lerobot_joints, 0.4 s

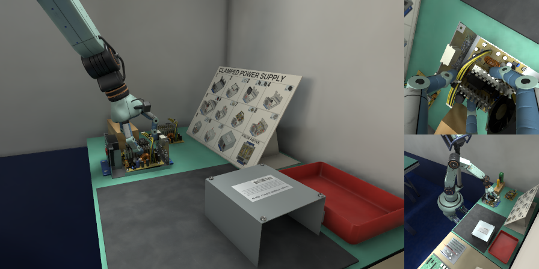R joints -37 6 124 -46 28 -107, 388 220 61, 37 0 -93, -93 -1 -37, 62, tips 0 -34 146, 37 21 146, -36 20 146. Torso joints 92. Base. Camera 247 -522 330, 39 87 -31, 91 -41 1
{"j1.pos": -36.8, "j2.pos": 6.2, "j3.pos": 124.4, "j4.pos": -45.9, "j5.pos": 28.0, "j6.pos": -107.0, "grip.pos": 44, "thumb_x.pos": 0.0, "thumb_y.pos": -33.9, "thumb_z.pos": 145.8, "index_x.pos": 36.9, "index_y.pos": 20.9, "index_z.pos": 146.4, "middle_x.pos": -35.5, "middle_y.pos": 20.4, "middle_z.pos": 146.2, "t1.pos": 92.5, "forward.pos": 0.0, "left.pos": 0.0, "turn_left.pos": 0.0}

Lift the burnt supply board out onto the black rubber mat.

{"j1.pos": -36.9, "j2.pos": 5.6, "j3.pos": 124.1, "j4.pos": -44.8, "j5.pos": 28.6, "j6.pos": -108.2, "grip.pos": 33, "thumb_x.pos": 0.0, "thumb_y.pos": -22.0, "thumb_z.pos": 142.8, "index_x.pos": 15.3, "index_y.pos": 9.4, "index_z.pos": 140.6, "middle_x.pos": -15.2, "middle_y.pos": 9.1, "middle_z.pos": 140.2, "t1.pos": 92.6, "forward.pos": 0.0, "left.pos": 0.1, "turn_left.pos": 0.0}
